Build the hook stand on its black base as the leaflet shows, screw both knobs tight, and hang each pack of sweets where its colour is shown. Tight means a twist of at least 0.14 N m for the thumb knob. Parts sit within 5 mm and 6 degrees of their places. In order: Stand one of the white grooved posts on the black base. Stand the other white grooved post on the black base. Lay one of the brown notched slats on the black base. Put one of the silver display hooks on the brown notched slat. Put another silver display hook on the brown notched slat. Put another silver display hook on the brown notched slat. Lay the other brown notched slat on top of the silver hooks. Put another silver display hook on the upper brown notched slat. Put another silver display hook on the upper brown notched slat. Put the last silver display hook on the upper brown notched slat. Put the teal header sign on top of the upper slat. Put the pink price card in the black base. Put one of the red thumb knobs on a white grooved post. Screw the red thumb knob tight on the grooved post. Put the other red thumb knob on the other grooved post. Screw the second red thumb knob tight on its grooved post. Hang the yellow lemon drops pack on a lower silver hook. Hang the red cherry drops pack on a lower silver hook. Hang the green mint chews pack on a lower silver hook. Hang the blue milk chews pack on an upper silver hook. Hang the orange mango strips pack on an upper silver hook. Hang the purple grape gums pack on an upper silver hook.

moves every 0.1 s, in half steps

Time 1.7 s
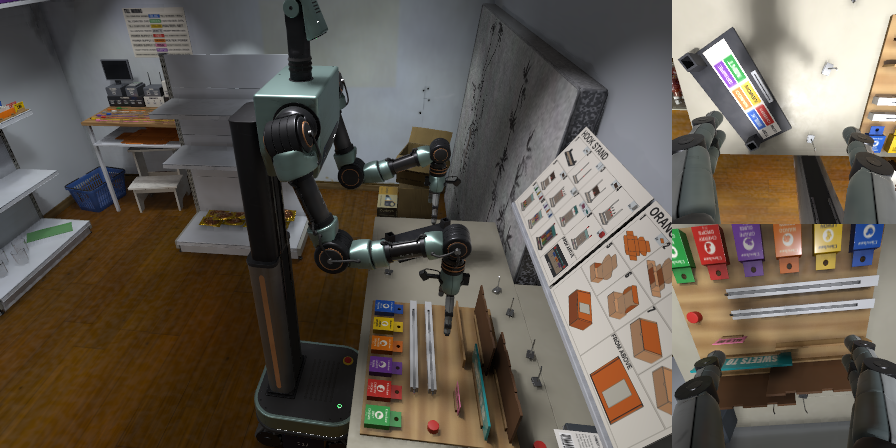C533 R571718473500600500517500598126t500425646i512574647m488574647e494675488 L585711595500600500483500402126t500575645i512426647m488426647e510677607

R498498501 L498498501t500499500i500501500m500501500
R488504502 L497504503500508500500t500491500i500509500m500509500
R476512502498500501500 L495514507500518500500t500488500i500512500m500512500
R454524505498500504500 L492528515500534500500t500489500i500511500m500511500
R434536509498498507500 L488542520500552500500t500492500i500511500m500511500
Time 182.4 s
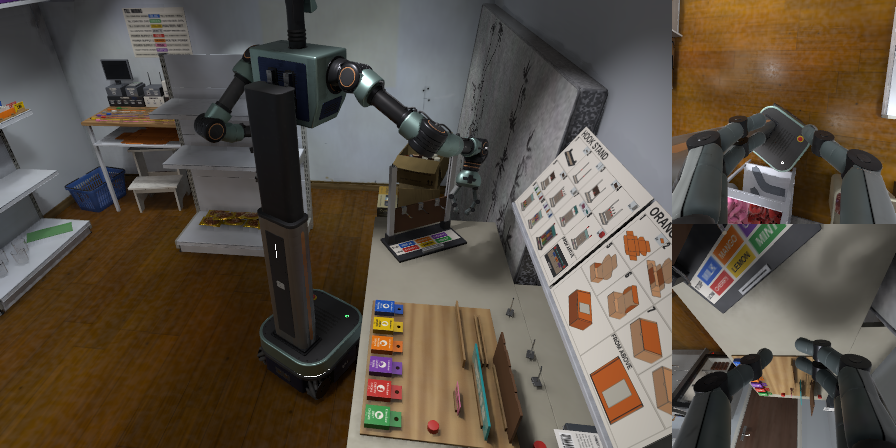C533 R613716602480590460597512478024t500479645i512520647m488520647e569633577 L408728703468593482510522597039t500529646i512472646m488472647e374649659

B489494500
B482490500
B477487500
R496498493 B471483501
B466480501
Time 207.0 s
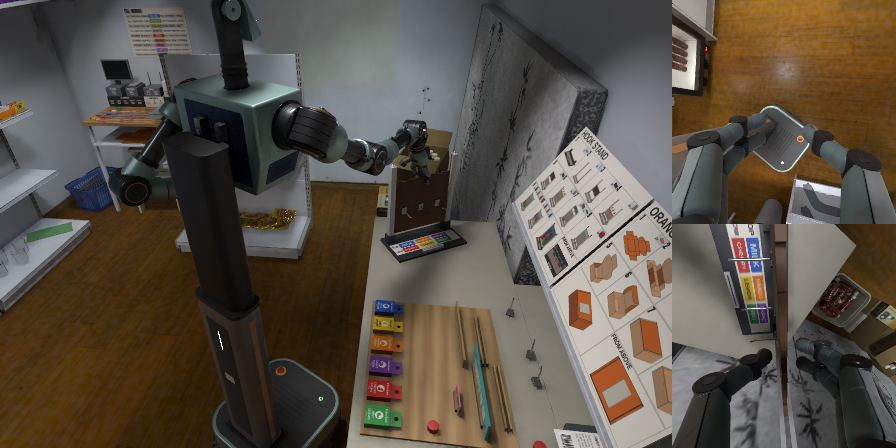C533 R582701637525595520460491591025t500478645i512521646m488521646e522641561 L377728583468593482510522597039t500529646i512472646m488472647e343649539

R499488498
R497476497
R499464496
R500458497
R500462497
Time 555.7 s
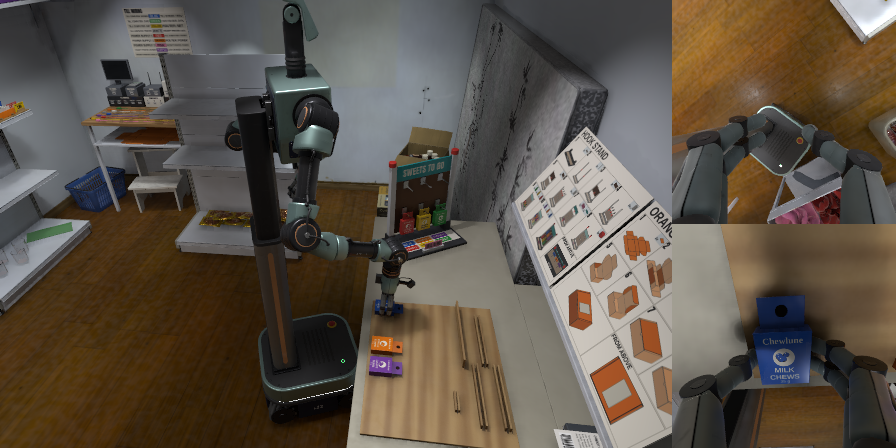C533 R535763526491600501486500401050t500466645i512533646m488533646e471673505 L451740681464593506568522570039t500529646i512472646m488472647e397662668

R500466500
R500448500
R500438500
R500446500
R500460500
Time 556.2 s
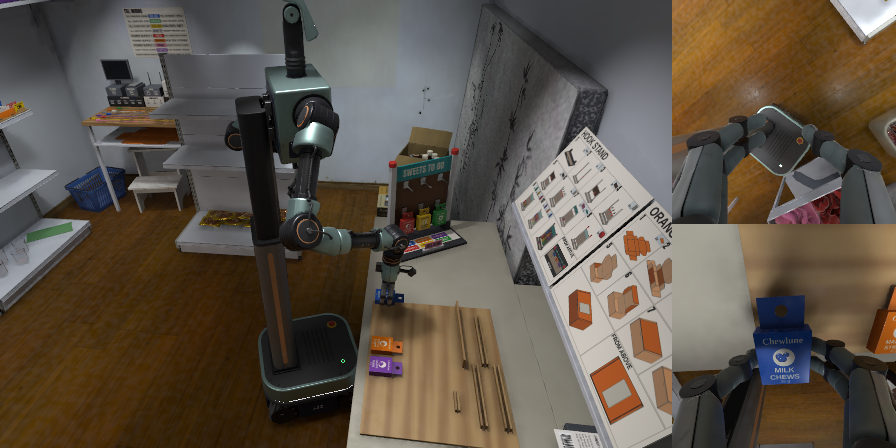C533 R535750526492600501486500401050t500466645i512533646m488533646e472665496 L451740681464593506568522570039t500529646i512472646m488472647e397662668

R498480501
R498492501
hold
R501498502
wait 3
R500500500
hold
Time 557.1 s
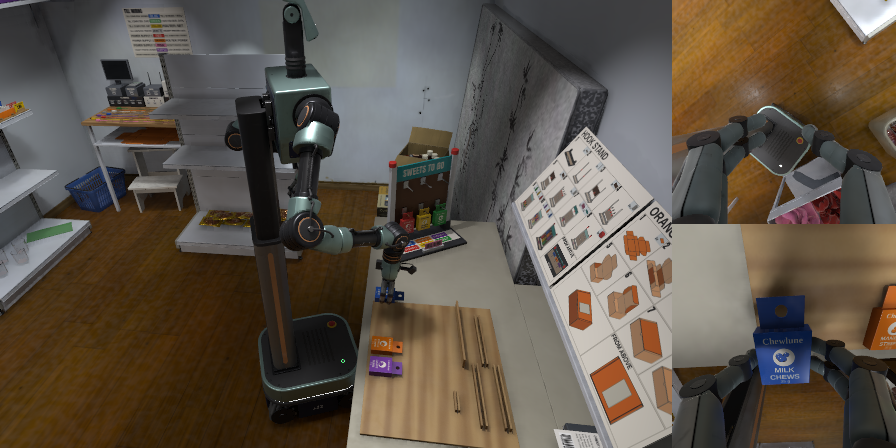C533 R535749526491600501486500401050t500466645i512533646m488533646e473663494 L451740681464593506568522570039t500529646i512472646m488472647e397662668

hold
hold
R505504506505492503500
R510512515514482507500
R515518527523472509500
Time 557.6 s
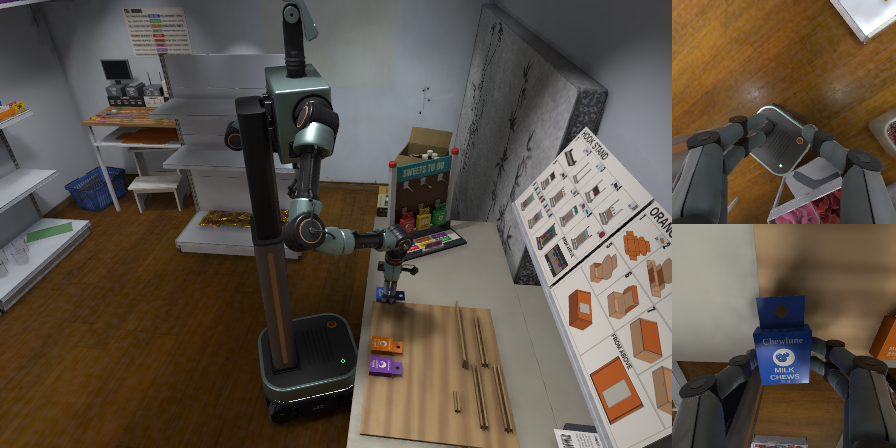C533 R537751528488599507494506400050t500466645i512533646m488533646e474665495 L451740681464593506568522570039t500529646i512472646m488472647e397662668

R521520540532462510500
R529520556542454509500
R534514571549448506500
R536504580554448499500
R538496586558450491500
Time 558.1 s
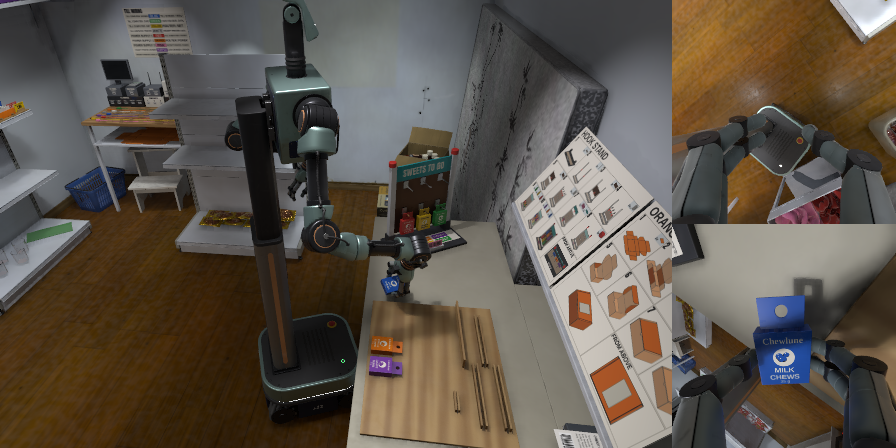C533 R545754546474588539534546418050t500466645i512533646m488533646e485677508 L451740681464593506568522570039t500529646i512472646m488472647e397662668

R538488586557454486500
R541480589558456482500
R541474589559460477500 L498500501
R541466589561462472500
R542460587561464470500
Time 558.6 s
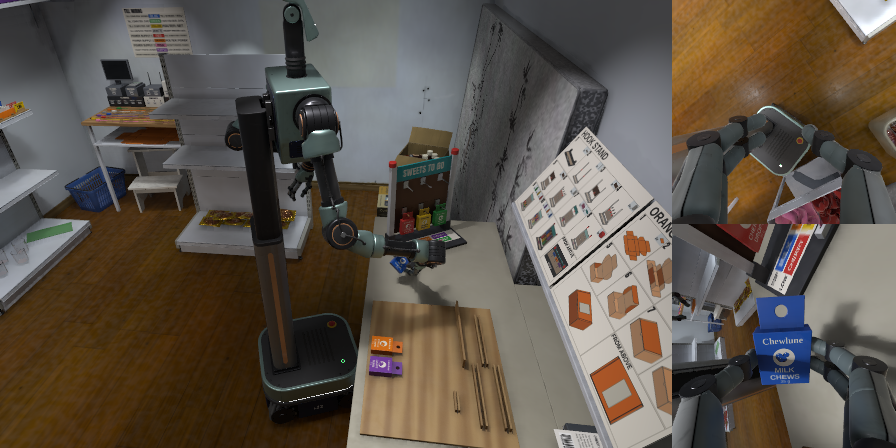C533 R556747570468564570569566471050t500466645i512533646m488533646e498683522 L451740681464593506568522570039t500529646i512472646m488472647e397662669

R542454587558468467500
R541448586558472464500
R540442584559474461500
R537438578557478459500
R537432578560480457500
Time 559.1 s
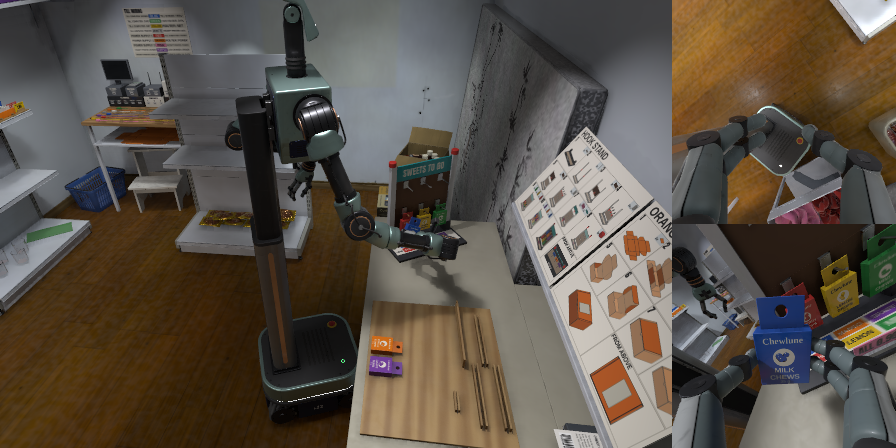C533 R567732592466532588590539521050t500466645i512533646m488533646e512684535 L451740681464593506568522570039t500529646i512472646m488472647e397662669

R534432571556484458500
R530436564551488462500
R522448547539492469500
R514460532529494478500
R507476518517498489500
